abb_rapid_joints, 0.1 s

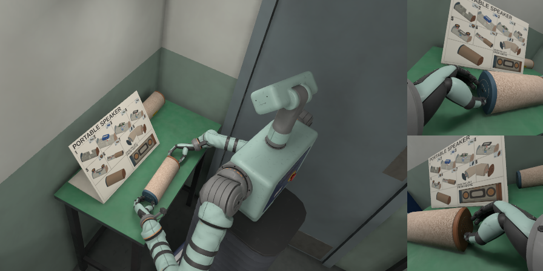R joints 8 16 -23 84 93 -48 11, 400 -29 32, -20 86 -47, 98 22 0, 30, tips 12 19 104, 17 62 106, 4 60 106. L joints -18 43 -28 106 -38 1 138, 324 211 31, 31 -83 -47, -94 -35 0, 30, tips 12 -19 104, 18 -61 105, 3 -61 105. Torso joints 356. Base. Camera -180 784 1263, 34 -61 -72, -75 -63 18
T_ROB_R: MoveAbsJ [7.5,15.6,-23.1,83.9,93.1,-47.9,10.6], vmax, fine, tool0;
T_ROB_R: g_MoveTo 29.6;
T_ROB_R: Set_thumb [11.7,18.9,104.1];
T_ROB_R: Set_index [17.5,61.7,105.6];
T_ROB_R: Set_middle [3.9,60.4,105.6];
T_ROB_L: MoveAbsJ [-17.8,43.5,-27.8,106.2,-38.3,0.6,138.3], vmax, fine, tool0;
T_ROB_L: g_MoveTo 29.7;
T_ROB_L: Set_thumb [11.6,-18.7,104.4];
T_ROB_L: Set_index [17.7,-61.2,105.1];
T_ROB_L: Set_middle [3.2,-60.7,105.1];
Set_torso [356.0];
Set_base [0.0,0.0,0.0];

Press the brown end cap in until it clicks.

T_ROB_R: MoveAbsJ [7.4,15.1,-23.5,84.0,92.2,-47.4,10.8], vmax, fine, tool0;
T_ROB_R: g_MoveTo 30.1;
T_ROB_R: Set_thumb [13.7,16.9,105.1];
T_ROB_R: Set_index [17.5,59.7,105.6];
T_ROB_R: Set_middle [3.9,60.6,105.7];
T_ROB_L: MoveAbsJ [-17.2,42.9,-28.6,106.3,-38.0,-0.8,138.4], vmax, fine, tool0;
T_ROB_L: g_MoveTo 30.7;
T_ROB_L: Set_thumb [13.3,-17.9,104.5];
T_ROB_L: Set_index [17.8,-60.2,105.1];
T_ROB_L: Set_middle [3.2,-60.9,105.2];
Set_base [0.0,-0.2,0.0];
